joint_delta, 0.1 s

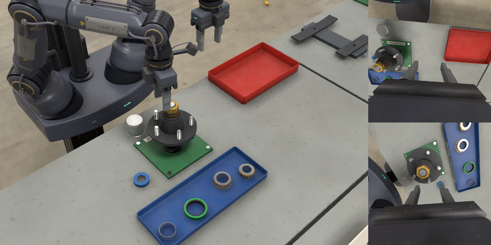R joints -35 36 0 71 -17 85 143, 472 4 231, 1 0 -100, 96 -26 1, 50. L joints -19 5 -9 91 -19 88 11, 393 248 269, 0 0 -100, 0 100 0, 58. Torso joints 494. Base. Camera 1170 -498 994, -55 45 -70, 64 76 -1

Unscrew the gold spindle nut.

R467526492493510491656500 L500500500499500501500500 B500500500
